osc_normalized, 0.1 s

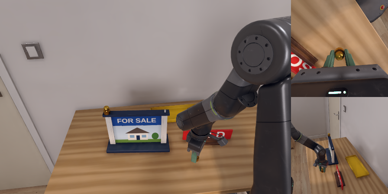R 451 84 52, 0 0 -100, -82 58 0, 29. Camera -43 293 682, 84 -1 -54, -3 -100 -3

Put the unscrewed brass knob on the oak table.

[-0.001, 0.000, -0.048, -0.001, 0.002, -0.023, 0.97]
